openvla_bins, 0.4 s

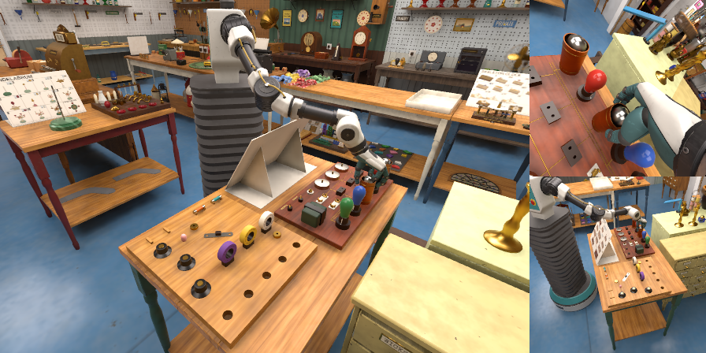R 373 19 978, -2 86 51, 99 10 -13, 54, tips 15 11 124, 24 79 126, 7 80 125, -10 43 56, -22 42 51. Base. Camera 597, 1 -86 -51

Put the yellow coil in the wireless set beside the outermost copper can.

128 128 128 128 128 128 169 128 128 128 128 130 128 128 130 128 128 127 133 128 126 134 128 128 128
